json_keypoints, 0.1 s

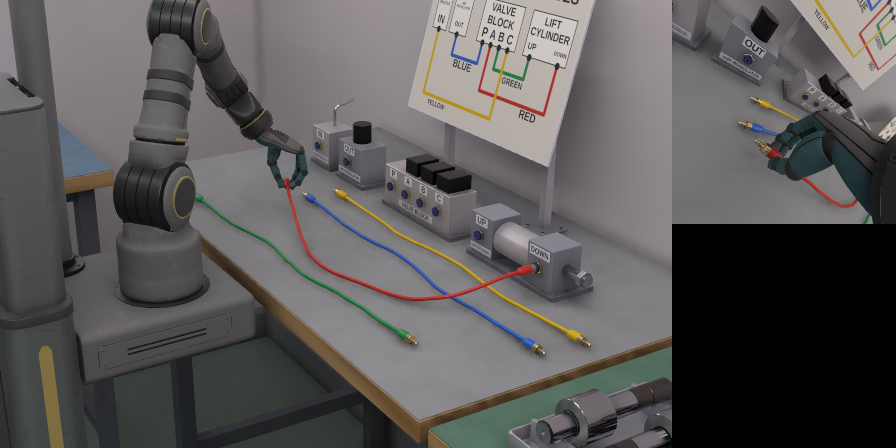R 408 232 915, 0 0 -100, 84 -54 0, 7, tips 13 28 104, 22 47 105, 8 48 105. Base. Camera -477 -1464 1617, 47 80 -38, 86 -51 -1
{"arm": {"points": [408.5, 231.3, 1034.7, 397.1, 239.2, 914.8, 419.8, 224.4, 914.7], "thumb": [12.9, 27.8, 104.1], "index": [21.6, 47.0, 105.2], "middle": [7.8, 48.0, 105.3]}, "base": [0.0, 0.0, 0.000]}

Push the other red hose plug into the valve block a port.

{"arm": {"points": [431.5, 197.4, 1038.2, 425.1, 205.2, 918.2, 438.2, 190.1, 918.2], "thumb": [15.8, 50.5, 94.7], "index": [17.9, 35.2, 100.3], "middle": [4.4, 36.9, 99.9]}}
